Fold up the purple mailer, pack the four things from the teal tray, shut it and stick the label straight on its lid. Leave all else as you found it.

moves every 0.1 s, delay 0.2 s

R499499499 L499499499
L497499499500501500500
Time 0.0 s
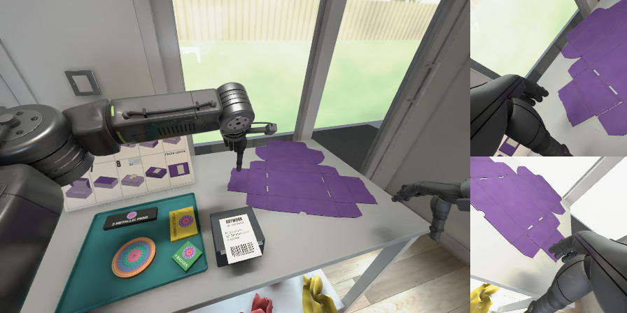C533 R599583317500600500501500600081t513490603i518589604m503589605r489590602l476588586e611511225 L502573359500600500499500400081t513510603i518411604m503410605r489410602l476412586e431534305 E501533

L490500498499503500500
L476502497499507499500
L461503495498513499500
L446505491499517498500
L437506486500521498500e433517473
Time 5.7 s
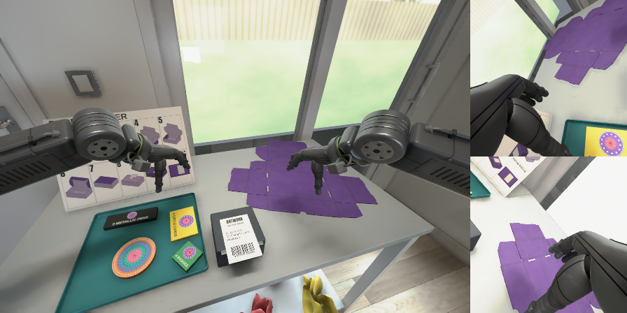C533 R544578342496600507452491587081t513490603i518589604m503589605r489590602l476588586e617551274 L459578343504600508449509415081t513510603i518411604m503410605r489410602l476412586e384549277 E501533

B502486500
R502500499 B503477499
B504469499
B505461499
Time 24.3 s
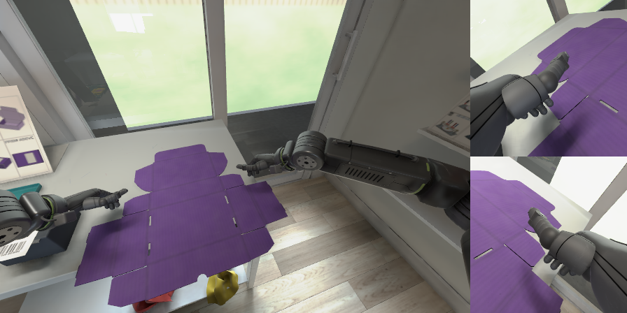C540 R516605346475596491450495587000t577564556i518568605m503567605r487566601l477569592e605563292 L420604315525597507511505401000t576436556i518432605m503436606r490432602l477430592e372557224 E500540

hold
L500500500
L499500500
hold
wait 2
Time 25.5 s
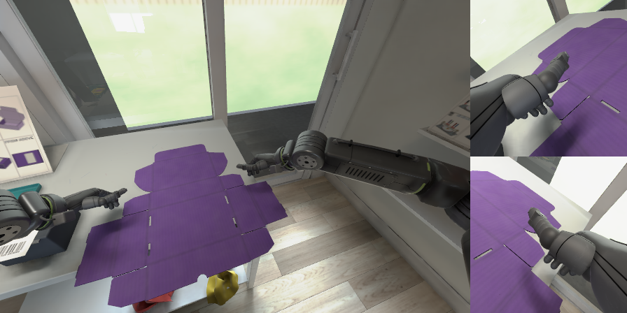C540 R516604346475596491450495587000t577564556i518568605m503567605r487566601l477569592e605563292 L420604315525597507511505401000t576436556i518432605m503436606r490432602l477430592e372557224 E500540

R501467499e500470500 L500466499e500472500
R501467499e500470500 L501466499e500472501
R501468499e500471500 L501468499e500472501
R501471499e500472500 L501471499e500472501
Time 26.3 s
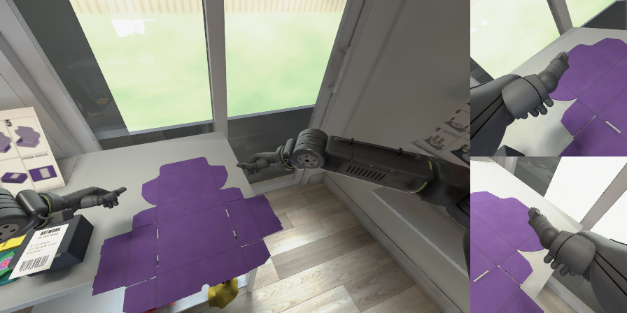C540 R516604346475596491450495587000t577564556i518568605m503567605r487566601l477569592e605562292 L420603315525597507511505401000t576436556i518432605m503436606r490432602l477430592e372558224 E500540

R501472499e500472500 L500472499e500472501
R501472499e500473500 L501472499e500472501
R501473499e500473500 L501473499e500472501
R501476499e500474500 L501476499e500472502
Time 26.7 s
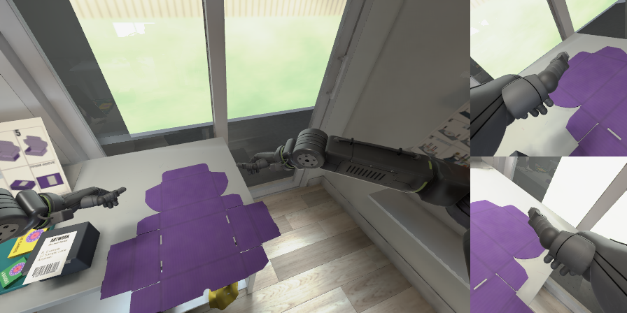C540 R516603346475596491450495587000t577564556i518568605m503567605r487566601l477569592e605562292 L419603315525597507511505401000t576436556i518432605m503436606r490432602l477430592e372558223 E500540

R501482499e500479500 L501481499e500476502
R500490499e500488500
R500495499
hold
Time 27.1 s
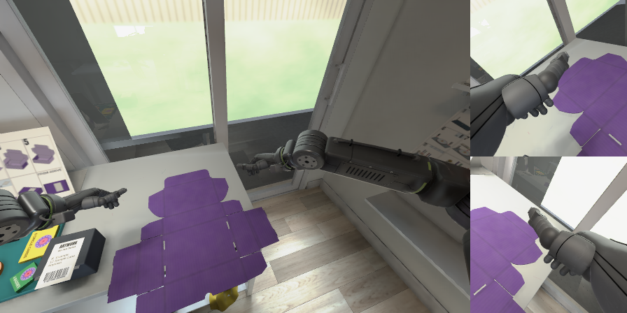C540 R516605346475596491450495587000t577564556i518568605m503567605r487566601l477569592e605562292 L420604315525597507511505401000t576436556i518432605m503436606r490432602l477430592e372558224 E500540

hold
hold
B499500502
B497498512
B492496529
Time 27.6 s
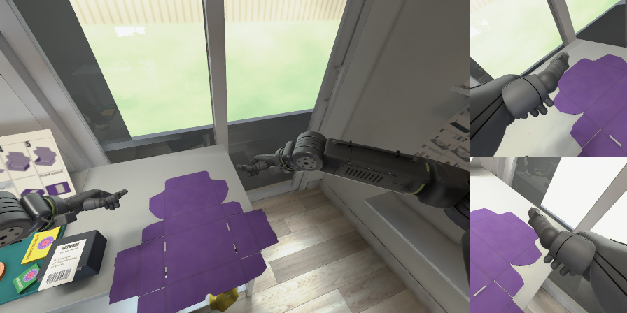C540 R516605346475596491450495587000t577564556i518568605m503567605r487566601l477569592e605563292 L420605315525597507511505401000t576436556i518432605m503436606r490432602l477430592e372558224 E500540

B487493545
B484491557
B482490564
B482490564
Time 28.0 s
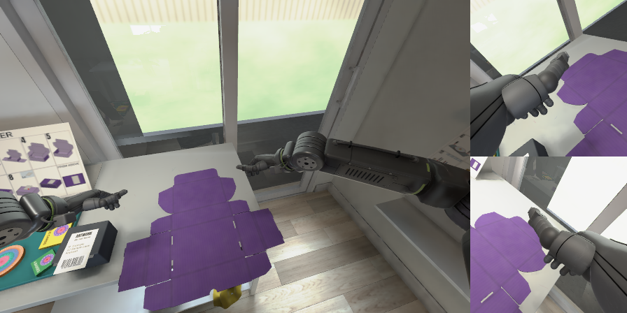C540 R516606345475596491450495587000t577564556i518568605m503567605r487566601l477569592e605563291 L420605314525597507511505401000t576436556i518432605m503436606r490432602l477430592e372558222 E500540

B484491559
B487492548
B491495533
L501499500 B496498515
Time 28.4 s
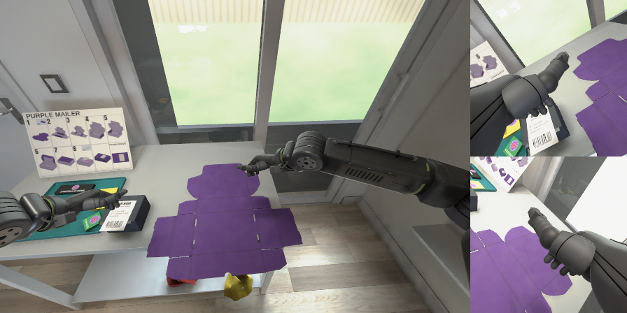C540 R516605346475597491450495587000t577564556i518568605m503567605r487566601l477569592e605563293 L420605315525597508511505401000t576436556i518432605m503436606r490432602l477430592e372558224 E500540

R501500500
hold
hold
hold
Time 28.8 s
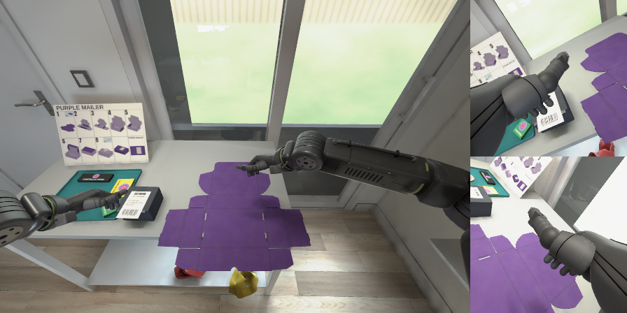C540 R516605346475597491450495587000t577564556i518568605m503567605r487566601l477569592e605563292 L419605315525597508511505401000t576436556i518432605m503436606r490432602l477430592e371558224 E500540

hold
hold
hold
E500501
